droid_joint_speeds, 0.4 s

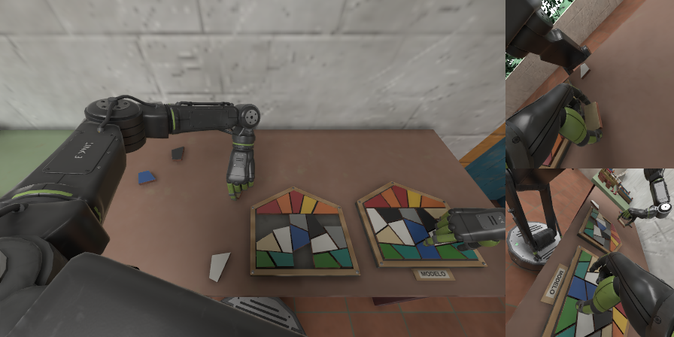R joints 60 71 -73 82 120 -80 -98, 401 -382 81, 0 0 -100, -18 98 0, 44, tips 15 6 125, 15 87 125, 6 44 74, -10 40 66, -21 39 59. L joints 77 32 -98 77 113 -96 -127, 414 178 57, -1 0 -100, 98 17 -1, 36, tips 15 -12 124, 15 -81 125, 6 -44 67, -10 -40 59, -21 -39 54. Torso joints 464. Base. Camera 95 22 606, 59 19 -79, 31 -95 0

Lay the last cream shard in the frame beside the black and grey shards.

[0.00, 0.00, 0.00, 0.01, 0.00, 0.00, 0.00, 0.54, 0.000, 0.000, 0.000, 0.000, 0.000, 0.000, 0.000, 0.000, 0.000, 0.000, 0.000, 0.000, 0.000, 0.000, 0.000, -0.11, -0.07, 0.16, 0.11, 0.23, 0.70, 1.20, 0.78, 0.000, 0.000, 0.000, 0.000, 0.000, 0.000, 0.000, 0.000, -0.005, 0.000, -0.002, -0.001, -0.001, -0.003, -0.003, 0.000, 0.000, 0.000, 0.000]
